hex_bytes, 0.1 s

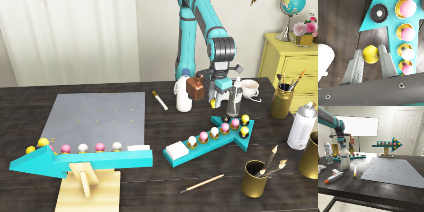R 212 715 975, -1 100 0, 52 0 -86, 27. Camera 834, 0 60 80, 100 0 0

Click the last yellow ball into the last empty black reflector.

86083F870800800800CEB
